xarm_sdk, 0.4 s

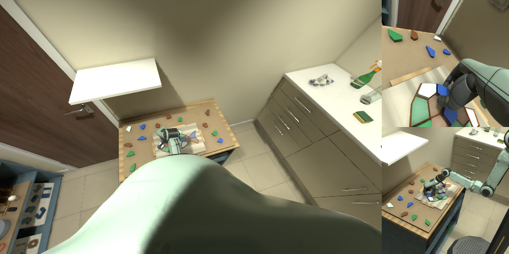R 559 120 53, 0 0 -100, 84 54 0, 16, tips 20 32 148, 20 80 150, 8 54 76, -14 51 67. Base. Camera 98 -12 936, 52 -9 -85, -17 -99 0
arm.set_servo_cartesian([558.5, 119.7, 53.4, -180.0, 0.2, 122.8])
arm.set_gripper_position(117)
arm.move_thumb(19.6, 31.8, 148.4)
arm.move_index(20.3, 79.6, 150.4)
arm.move_middle(8.3, 53.8, 76.3)
arm.move_ring(-13.5, 51.4, 67.3)
base.move(0.0, 0.0, 0.0)

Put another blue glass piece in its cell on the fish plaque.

arm.set_servo_cartesian([567.8, 117.4, 77.7, -179.9, 0.3, 121.9])
arm.set_gripper_position(153)
arm.move_thumb(19.6, 27.6, 148.4)
arm.move_index(19.3, 83.9, 150.4)
arm.move_middle(8.3, 52.8, 80.3)
arm.move_ring(-13.6, 50.4, 70.3)
